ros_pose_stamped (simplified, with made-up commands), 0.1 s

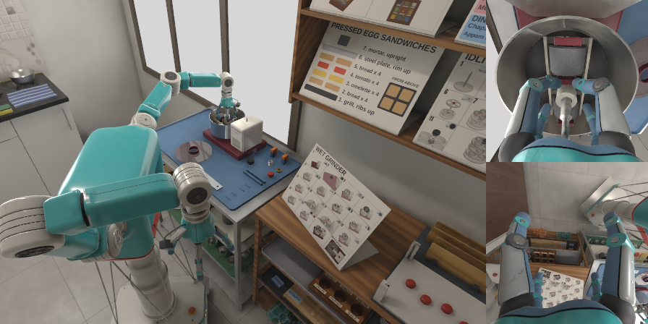R 313 -369 395, 0 0 -100, 0 100 0, 126, tips 0 -73 123, 72 0 123, 0 72 123, -72 0 123. L 403 676 147, 2 -1 -100, -10 -99 0, 54, tips 0 20 122, 20 0 122, 0 -48 123, -47 0 123. Base. Camera 384 -833 1035, 5 78 -63, 100 -7 0
right_pose: {position: {x: 0.3129, y: -0.3690, z: 0.3951}, orientation: {x: 0.001, y: -1.000, z: -0.001, w: 0.000}}
right_gripper: {position: 0.1261}
right_thumb: {thumb_x: 0.0000, thumb_y: -0.0726, thumb_z: 0.1232}
right_index: {index_x: 0.0724, index_y: 0.0000, index_z: 0.1233}
right_middle: {middle_x: 0.0000, middle_y: 0.0724, middle_z: 0.1233}
right_ring: {ring_x: -0.0724, ring_y: 0.0000, ring_z: 0.1233}
left_pose: {position: {x: 0.4028, y: 0.6765, z: 0.1470}, orientation: {x: 0.999, y: -0.052, z: 0.009, w: 0.002}}
left_gripper: {position: 0.0541}
left_thumb: {thumb_x: 0.0000, thumb_y: 0.0199, thumb_z: 0.1224}
left_index: {index_x: 0.0198, index_y: 0.0000, index_z: 0.1222}
left_middle: {middle_x: 0.0000, middle_y: -0.0476, middle_z: 0.1228}
left_ring: {ring_x: -0.0474, ring_y: 0.0000, ring_z: 0.1230}
base: {forward: 0.0000, left: 0.0000, turn_left: 0.000}

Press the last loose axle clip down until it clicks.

right_pose: {position: {x: 0.3140, y: -0.3669, z: 0.3953}, orientation: {x: 0.001, y: -1.000, z: 0.000, w: 0.001}}
right_index: {index_x: 0.0723, index_y: 0.0000, index_z: 0.1233}
right_ring: {ring_x: -0.0723, ring_y: 0.0000, ring_z: 0.1233}
left_pose: {position: {x: 0.4020, y: 0.6778, z: 0.1291}, orientation: {x: 0.999, y: -0.053, z: 0.002, w: 0.002}}
left_gripper: {position: 0.0540}
left_thumb: {thumb_x: 0.0000, thumb_y: 0.0189, thumb_z: 0.1250}
left_index: {index_x: 0.0200, index_y: 0.0000, index_z: 0.1236}
left_middle: {middle_x: 0.0000, middle_y: -0.0479, middle_z: 0.1228}
left_ring: {ring_x: -0.0477, ring_y: 0.0000, ring_z: 0.1230}
